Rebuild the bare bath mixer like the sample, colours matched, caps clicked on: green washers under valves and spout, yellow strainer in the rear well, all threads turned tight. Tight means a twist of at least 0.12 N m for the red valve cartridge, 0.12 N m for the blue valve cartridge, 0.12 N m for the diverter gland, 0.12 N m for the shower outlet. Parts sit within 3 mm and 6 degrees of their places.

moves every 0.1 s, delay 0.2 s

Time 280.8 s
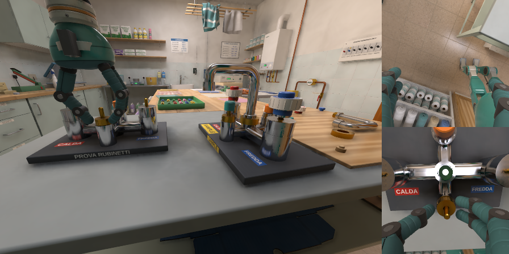C520 R457519315504600501598496522030t500476645i512523646m488523646e527442320 L394474222500600499587501550126t500575645i512426647m488426647e388440152 E470520

Rt500504500i500495500m500495500
Rt500504500i500500499
Rt500499500i500501500m500495500
Rm500495500
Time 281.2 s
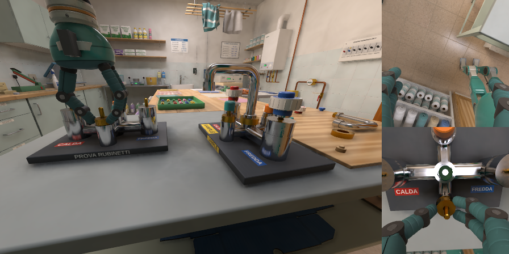C520 R457519315504600501598496521021t500480645i512519647m488518646e527442320 L394474222500600499587501550126t500575645i512426647m488426647e388440152 E470520

Rt500515494i500487496m500490496
Rt500528487i500478491m500481491
Rt500526488i500480492
R499500501500513500500t500528486i500478491m500479490
R499500501500537500500t500528485i500477490
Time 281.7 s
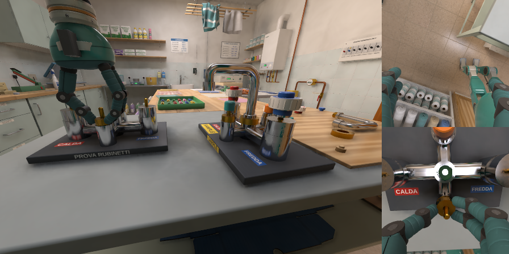C520 R457519315504600501598496522017t500482645i512518646m488515646e527442320 L394474222500600499587501550126t500575645i512426647m488426647e388440152 E470520

R499500501500553500500i500476490m500478490
R499500501500558500500t500530483i500475488m500477488e499491496
R500500501500559500500i500474488m500476488
R500500501500559501500t500532481i500472487m500474487
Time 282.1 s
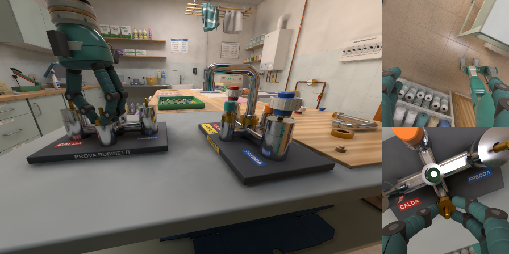C520 R456519315504600500597496475016t500483645i512518646m488515646e526441319 L394474222500600499587501550126t500575645i512426647m488426647e388440152 E470520

R500500501499558501500t500534479i500471486m500473486e501487495
R500500501499558500500t500536477i500469484m500472484
R500499500500559500500
R500499500500559500500m500472485
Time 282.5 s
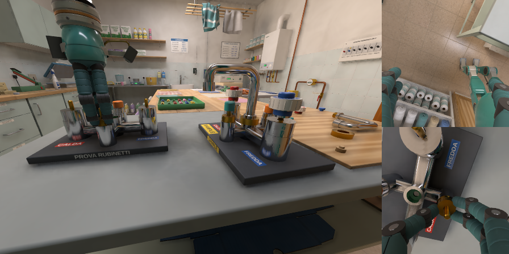C520 R456519316501600497542497409016t500483644i512518646m488514646e526436317 L394475222500600499587501550126t500575645i512426647m488426647e388440152 E470520

R500499500500558500500
R500499499500559500500
R500499499500546500500
R501499497499522500500i500468484m500479489
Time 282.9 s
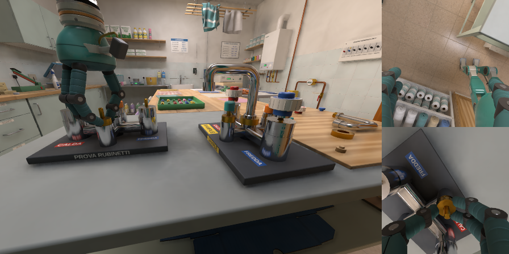C520 R456519316499600497457497410015t500483644i512517646m488514646e525431315 L394475222500600499587501550126t500575645i512426647m488426647e388440152 E470520

R501499496499507500500i500467483m500483491
Rt500534479m500489494
Ri500464482m500497498
Rt500518491i500480493m500499499
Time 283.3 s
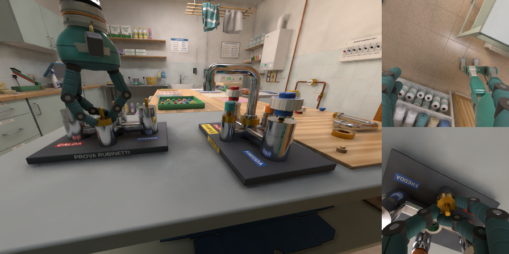C520 R456519317498600498424497435005t500485644i512521647m488494636e525428313 L394475222500600499587501550126t500575645i512426647m488426647e389440152 E470520

Rt500501500i500499500m500501500
Rt500499500i500501500m500502500
Rt500499500i500503500m500503501
Rt500499499i500504500m500504501
R500501499t500495499i500508500m500517505
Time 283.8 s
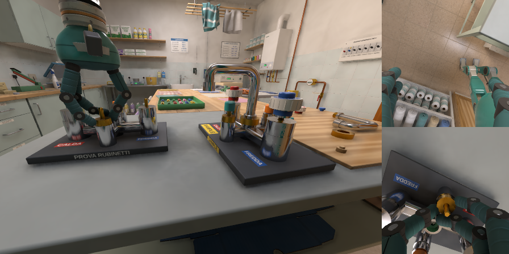C520 R456519317498600498424497436010t500481645i512521647m488494636e525428313 L394475222500600499587501550126t500575645i512426647m488426647e389440152 E470520

R500501499t500488500i500509500m500533509
Rt500486500i500505500m500540510
Rt500494501m500543509
Rm500541507
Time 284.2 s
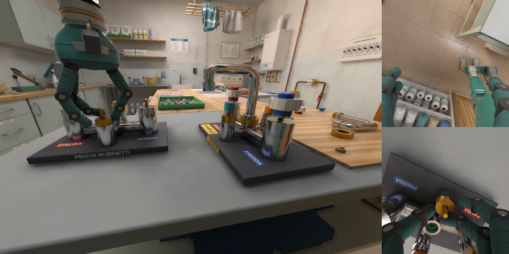C520 R456519316498600498423497436024t500474645i512528647m488503637e525428313 L394475222500600499587501550126t500575645i512426647m488426647e388440152 E470520

R500496501m500508502
R501484500m500491500
R503472500m500486500
R507462501m500490499
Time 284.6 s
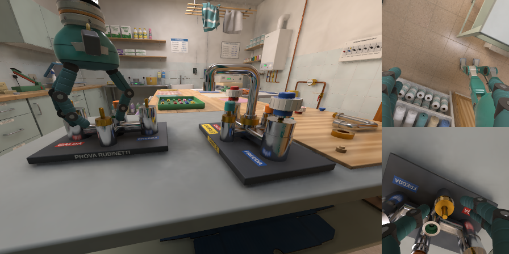C520 R457518316498600498423497436053t500468645i512530647m488545647e525428313 L394475222500600499587501550126t500575645i512426647m488426647e389440152 E470520

R519459502
R537461504
R550467504e551478497
R557475505500500500500
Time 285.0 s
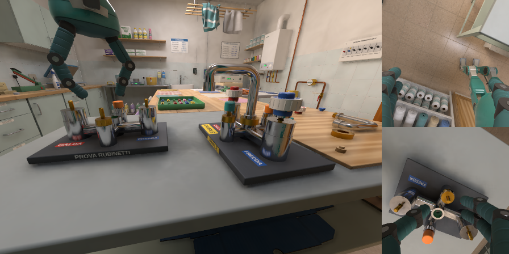C520 R461504316498600498423497436045t500468646i512530647m488531647e533421311 L394475222500600499587501550126t500575645i512426647m488426647e389440152 E470520

R559479505
R559479506e563503500
R560480506e564515502
R561482506e563520498
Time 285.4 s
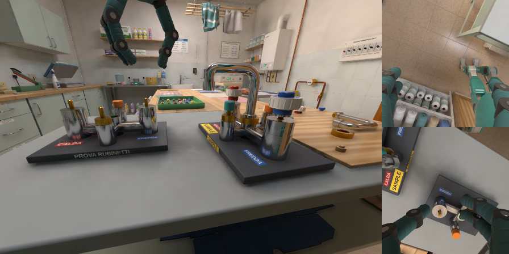C520 R484491318497600498423496436045t500468646i512530647m488530646e558413310 L394474222500600499587501550126t500575645i512426647m488426647e388440152 E470520

R561486506e560524494
R561489506500501499500e557526489
R562494507
R563498506
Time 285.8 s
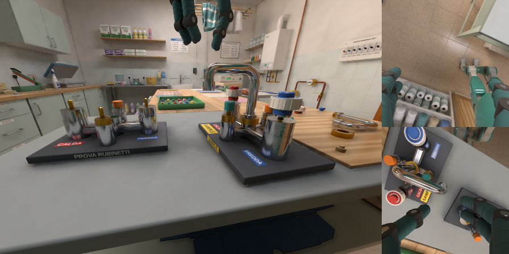C520 R511483321497600498424496436045t500468646i512530647m488530646e586421309 L394474222500600499587501550126t500575645i512426647m488426647e388440152 E470520

R562504506
R561513506
R557523506
R553531506
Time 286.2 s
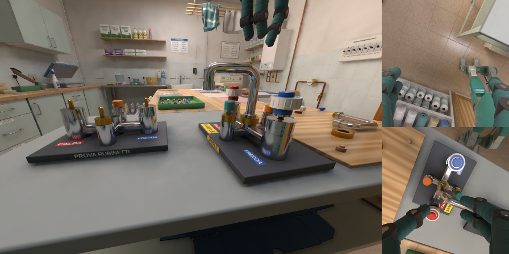C520 R538482323497600498423496436045t500468646i512530647m488530646e610435300 L394474222500600499587501550126t500575645i512426647m488426647e388440152 E470520

R551536506501500498500
R551537505
R550537504500501499500
R550538505
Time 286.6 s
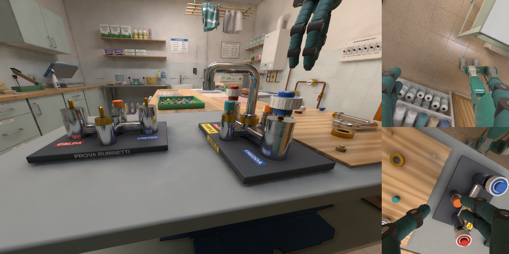C520 R559493325497600497423496436045t500468646i512530647m488530646e625451287 L393474222500600499587501550126t500575645i512426647m488426647e388440152 E470520

R549537505
R547535504
R541531504e506501478
R532525503e504492483
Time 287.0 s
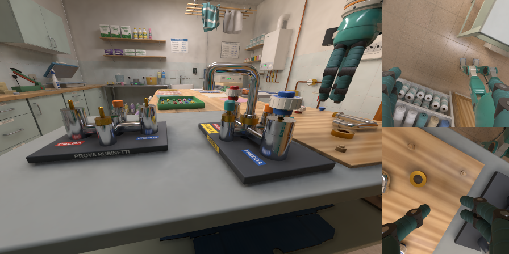C520 R583511327498600497423496437045t500468646i512530647m488530646e633460272 L394474222500600499587501550126t500575645i512426647m488426647e388440152 E470520

R521516502
R509507501
hold
hold
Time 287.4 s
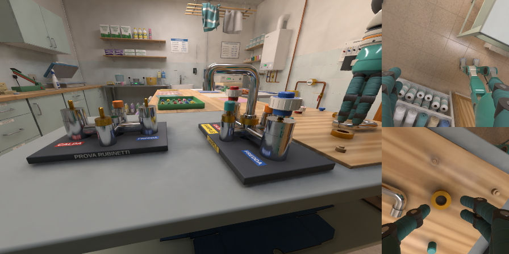C520 R598523329498600497423496437045t500468646i512530647m488530646e635459264 L394474222500600499587501550126t500575645i512426647m488426647e388440152 E470520

R500505502
R500512504e498494506
R500517504e498490505
R500517502e498492505
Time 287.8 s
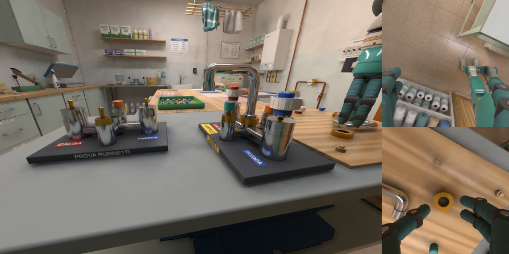C520 R598524329498600498423497437045t500468646i512530647m488530646e635459265 L394474222500600499587501550126t500575645i512426647m488426647e388440152 E470520

R500514501
R500509500
R500505500
hold
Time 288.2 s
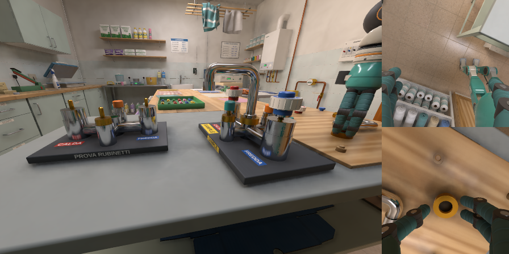C520 R598531330498600497423497437045t500468646i512530647m488530646e634456267 L394474222500600499587501550126t500575645i512426647m488426647e389440152 E470520

hold
hold
Rt500505500i500494500m500495500
hold
Rt500505500i500494500
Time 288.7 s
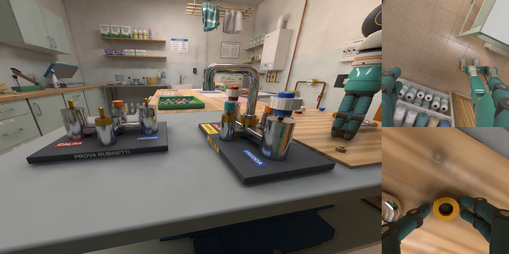C520 R598532330498600498423497437045t500468646i512530647m488530646e634456267 L394474222500600499587501550126t500575645i512426647m488426647e388440152 E470520

Rt500505500i500494500m500496500
Rt500505500i500499499m500496500
Rt500500499m500496500
Rt500504499i500496499m500499500
Rt500510497i500490498m500494498
Rt500513496i500489497m500492497
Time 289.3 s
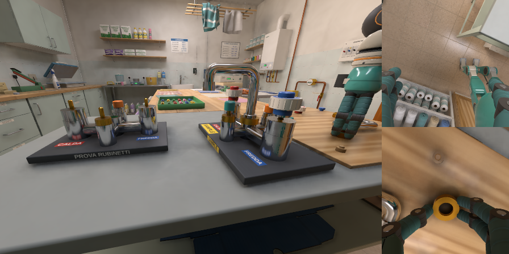C520 R598532330498600498423497437034t500474646i512525647m488524647e634456267 L394474222500600499587501550126t500575645i512426647m488426647e388440152 E470520

hold
R500497500m500493498
R500490500
R495481500
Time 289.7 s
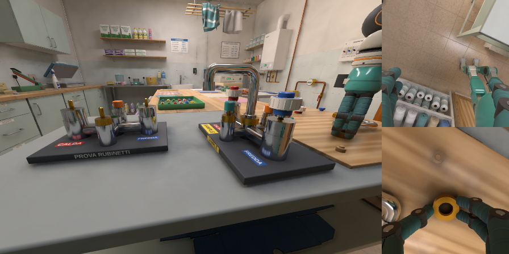C520 R598532330498600498423497437031t500475645i512523646m488523646e634456267 L394474222500600499587501550126t500575645i512426647m488426647e388440152 E470520

R487472500e500500501
R474466500t500513496i500488497m500492498e498499509
R460462501t500515495i500487497m500491498e494495520
R450462501t500517494i500486496m500490497e489490530
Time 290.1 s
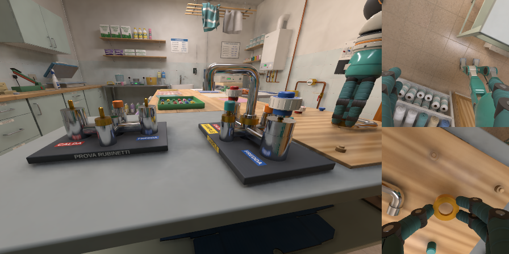C520 R596524330498600498423497437031t500475645i512523646m488523646e634456267 L394474222500600499587501550126t500575645i512426647m488426647e388440152 E470520

R446463501e485487535
R446463501e482485537
R446464501500499501500t500516495e477483538
R446464501
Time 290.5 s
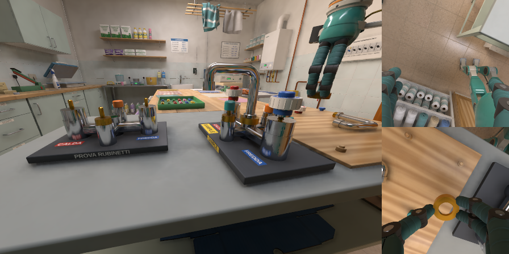C520 R573505331498600498423497437030t500476645i512523647m488523646e629452278 L394474222500600499587501550126t500575645i512426647m488426647e388440152 E470520

R446465501
R445465502
R443471501e459474533
R440481501499499501500
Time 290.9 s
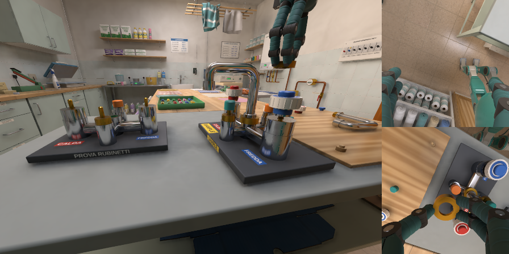C520 R549489331498600498423498436030t500476645i512523647m488523646e618443295 L394474222500600499587501550126t500575645i512426647m488426647e388440152 E470520

R438492501
R437505501
R437514502
R438520502501499500500e444493521
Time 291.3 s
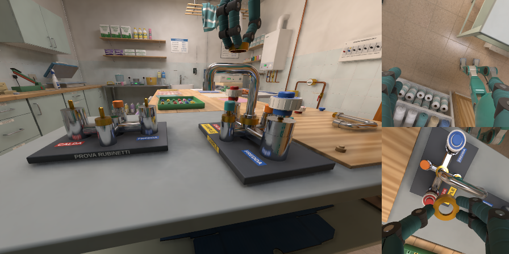C520 R523483332498600497424497435030t500476645i512523647m488523646e598433309 L394474222500600499587501550126t500575645i512426647m488426647e388440152 E470520

R439522502e444496517
R440523501e445502514
R441525502500500501500e443506511
R441524502
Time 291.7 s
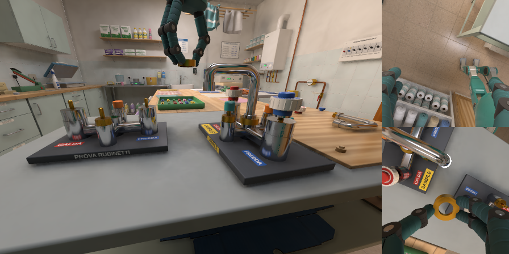C520 R496492332499600498424498435030t500476645i512523647m488523646e573430319 L394474222500600499587501550126t500575645i512426647m488426647e389440152 E470520

R440523502500499501500
R443524502
R448521502
R456517502
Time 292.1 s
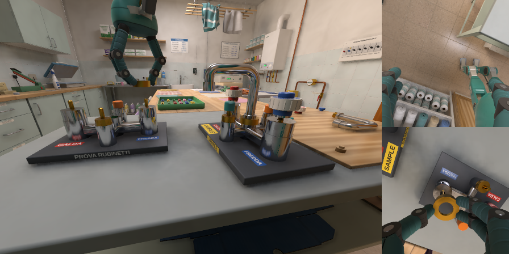C520 R469503333499600497425497434030t500476645i512523647m488523646e547434322 L394475222500600499587501550126t500575645i512426647m488426647e388440152 E470520

R466513502
R479508501
R492503501
hold
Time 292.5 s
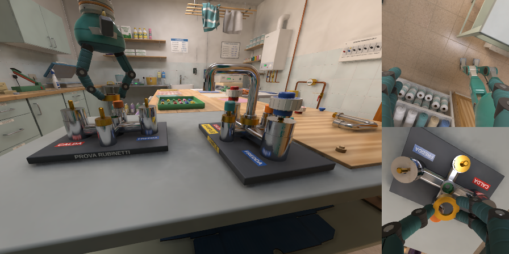C520 R452509333499600497425497434030t500476645i512523647m488523646e527442320 L394475222500600499587501550126t500575645i512426647m488426647e389440152 E470520

hold
hold
R506507492
R512514485
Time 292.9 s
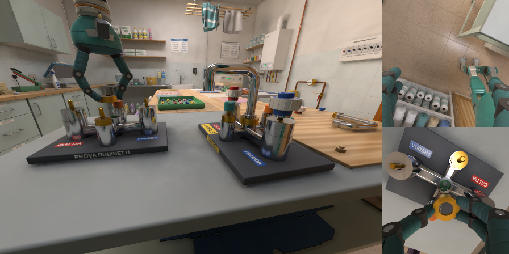C520 R451510333498600498425497434030t500476645i512523647m488523646e524442319 L394474222500600499587501550126t500575645i512426647m488426647e388440152 E470520

R511517488
R506517494
R502515497t500513496i500488497m500492498
R500510499t500511497i500490497m500494498
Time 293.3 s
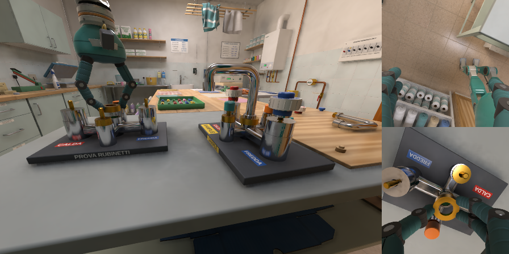C520 R454516329498600498425497434030t500476645i512523647m488523646e528443321 L394474222500600499587501550126t500575645i512426647m488426647e388440152 E470520

R500506500
R500506500
hold
hold
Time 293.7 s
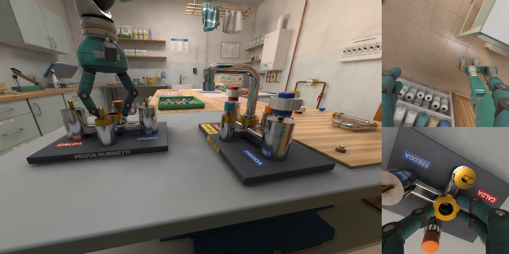C520 R455520329498600498425497434031t500476645i512523647m488523646e529445322 L394475222500600499587501550126t500575645i512426647m488426647e389440152 E470520

hold
Rt500509498i500492498m500495499
Rt500503499i500497499m500498499
Rt500499500i500501500m500501500
Rt500498500i500502500m500502500
Rt500497500i500503500m500503500
Rt500496500i500504500m500504500
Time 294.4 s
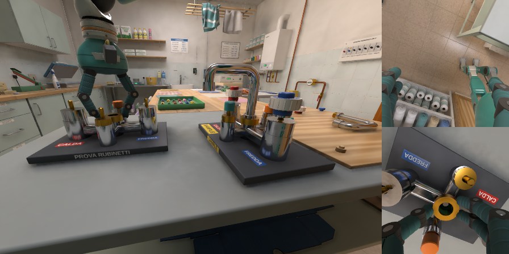C520 R455521328498600498425497434033t500474646i512525647m488524646e528445322 L394475222500600499587501550126t500575645i512426647m488426647e388440152 E470520

Rt500496500i500504500m500504500
hold
hold
Rm500501501
R500499500
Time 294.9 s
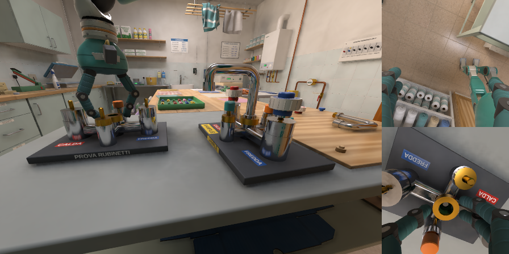C520 R455521328498600498425497434043t500469646i512530647m488529646e528445322 L394475222500600499587501550126t500575645i512426647m488426647e388440152 E470520

R500490500
R501479500
R506468501
R514463503
R531468508
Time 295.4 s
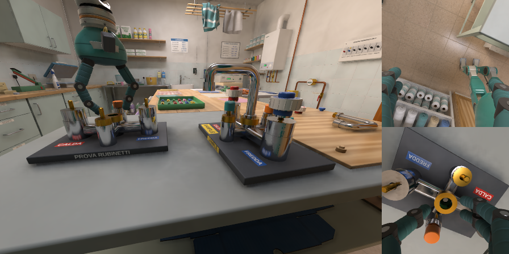C520 R455514329498600498425497434044t500469646i512530647m488530647e529443321 L394475222500600499587501550126t500575645i512426647m488426647e389440152 E470520

R548478512
R557486514e555487504
R559490515500501500500
R559492514
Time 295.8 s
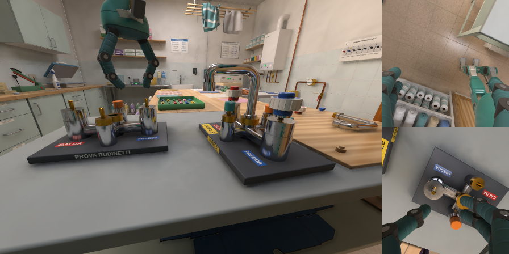C520 R471502332498600498425497434044t500469646i512530647m488530647e543436322 L394475222500600499587501550126t500575645i512426647m488426647e389440152 E470520

R559494514
R559492515
R559493515500501499500
R559493514
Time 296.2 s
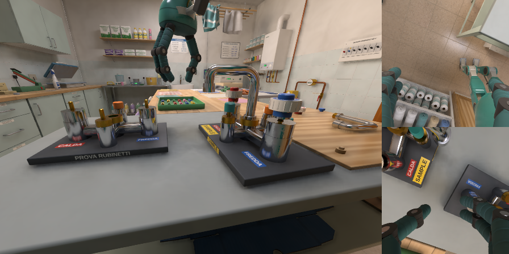C520 R497499339497600498424497435044t500469646i512530647m488530647e568434322 L394475222500600499587501550126t500575645i512426647m488426647e389440152 E470520

R558493514
R559494514
R559496515500501499500
R558503514
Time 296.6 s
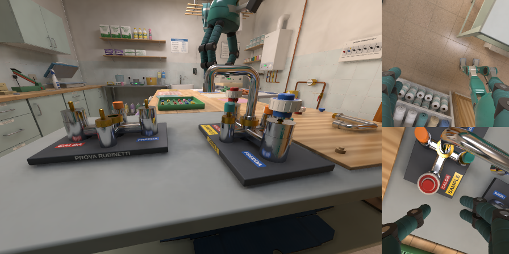C520 R523496345497600498424497436044t500469646i512530647m488530647e590437315 L394475222500600499587501550126t500575645i512426647m488426647e389440152 E470520

R556512513
R553522513
R551530513
R550533513500501500500
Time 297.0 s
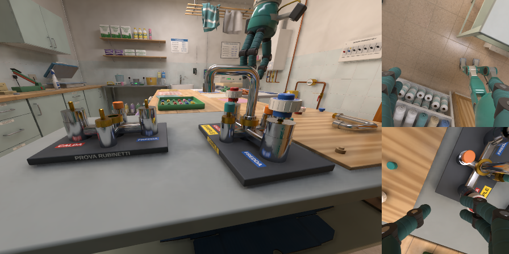C520 R548499351498600498423497436044t500469646i512530647m488530647e606441306 L394475222500600499587501550126t500575645i512426647m488426647e389440152 E470520

R549533512
R547532511501501499500
R544530511
R536524509
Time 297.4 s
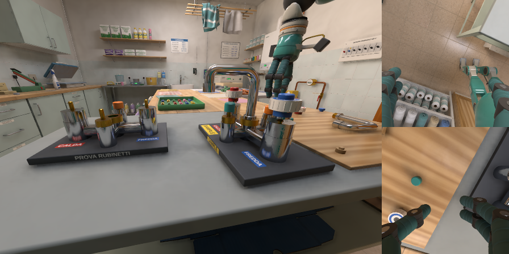C520 R570513356497600497423496437044t500469646i512530647m488530647e615445299 L394475222500600499587501550126t500575645i512426647m488426647e389440152 E470520

R527518506
R515510504
hold
hold
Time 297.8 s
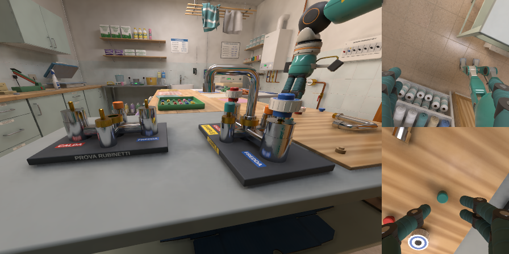C520 R584523359498600498422497437044t500469646i512530647m488530647e618447296 L394475222500600499587501550126t500575645i512426647m488426647e389440152 E470520

hold
hold
R501506500t500504500i500495500m500495500
R501513500t500505500i500494500m500494500
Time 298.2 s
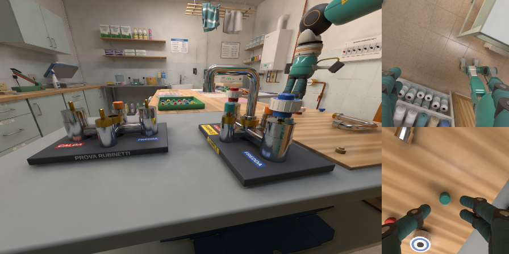C520 R584523360498600498422497437044t500469646i512530647m488530647e618447296 L394475222500600499587501550126t500575645i512426647m488426647e389440152 E470520

R501517500t500505500i500494500m500494500
R501518500t500505500i500494500m500494500
R500515500t500502499i500498499m500498499
R500510499t500507498i500494498m500494498
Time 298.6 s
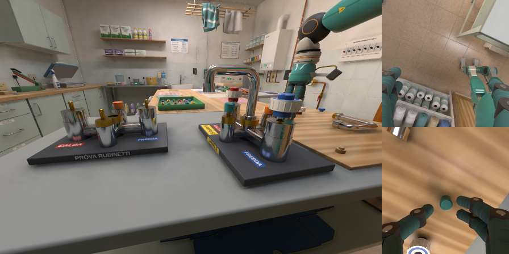C520 R585529360498600498422497437033t500474646i512524647m488524647e618447297 L394475222500600499587501550126t500575645i512426647m488426647e389440152 E470520

Rt500502499i500498499m500498499
R500501500t500507498i500494499m500494499
Rt500511497i500491498m500491498
Rt500499501i500502501m500502501
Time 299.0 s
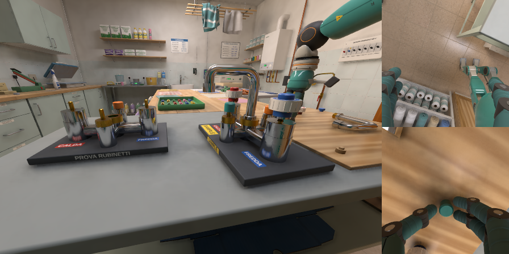C520 R585532359498600498422497437023t500479644i512519646m488519646e617448298 L394475222500600499587501550126t500575645i512426647m488426647e389440152 E470520

hold
Rt500493503i500506502m500506502
Rt500501502i500497501m500498501
Rt500504500m500495500
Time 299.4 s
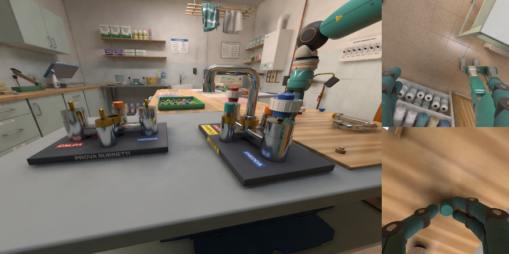C520 R585532360498600498422497437022t500480645i512519646m488519646e617448298 L394475222500600499587501550126t500575645i512426647m488426647e389440152 E470520

Rt500506500i500494500m500494500
Rt500506500i500494500m500494500
Rt500503500i500494500m500495500
Rt500504499i500497499m500497499
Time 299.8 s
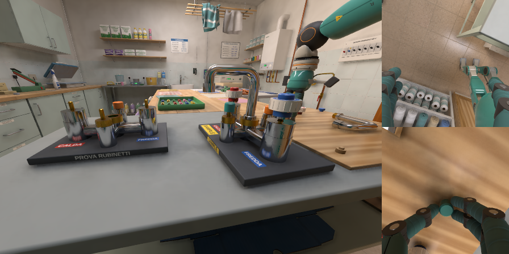C520 R585532360498600498422497437016t500483646i512516647m488516647e617448298 L394475222500600499587501550126t500575645i512426647m488426647e389440152 E470520

Rt500509496i500493497m500494497
Rt500515493i500489495m500490495
Rt500516492i500488494m500489495
R500494500t500516493i500487495m500488496
R499486499
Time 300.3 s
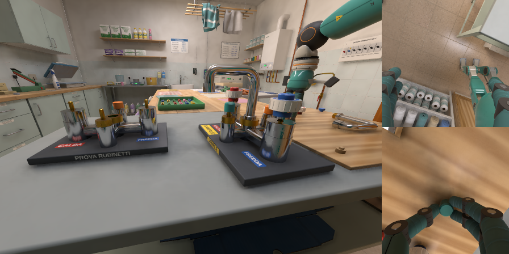C520 R585532360498600498422497437012t500484646i512514647m488514647e617448298 L394475222500600499587501550126t500575645i512426647m488426647e389440152 E470520

R492477497
R482470495m500488495
R468467490
R456466486
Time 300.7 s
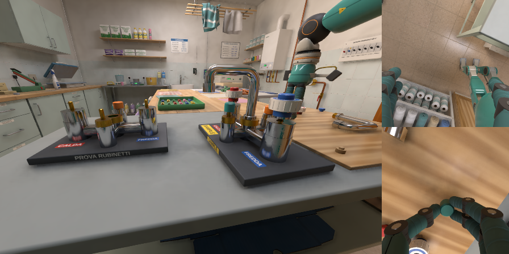C520 R583527359498600498422497437012t500485645i512514647m488514647e618447296 L394475222500600499587501550126t500575645i512426647m488426647e389440152 E470520

R450467485
R448469484
R448470484499499501500
R448470484e479491518
